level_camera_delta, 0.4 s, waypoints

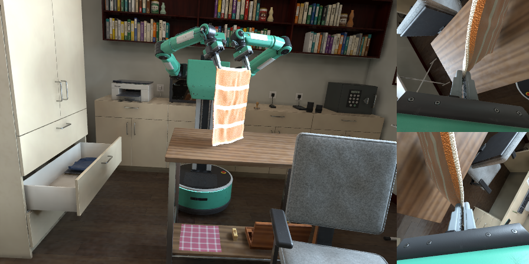R 109 17 1431, 34 88 -34, 61 -48 -63, 5. L 299 17 1613, 33 87 -36, -61 49 62, 4. Base. Camera 909, 2 26 97, 100 -6 0

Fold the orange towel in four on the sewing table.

R500500500500500500501 L500500500500500500499 B500500500
